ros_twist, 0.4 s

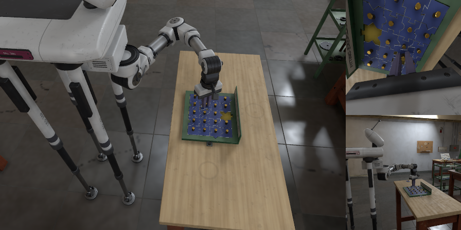R 590 -15 79, 1 0 -100, -86 -51 0, 11. Base. Camera 510 -759 916, -6 62 -78, 100 9 0

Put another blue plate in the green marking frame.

twist: {linear: {x: 0.002, y: 0.087, z: -0.073}, angular: {x: 0.01, y: 0.02, z: -0.39}}
gripper: {position: 0.000}
cmd_vel: {linear: {x: 0.000, y: 0.000}, angular: {z: 0.000}}
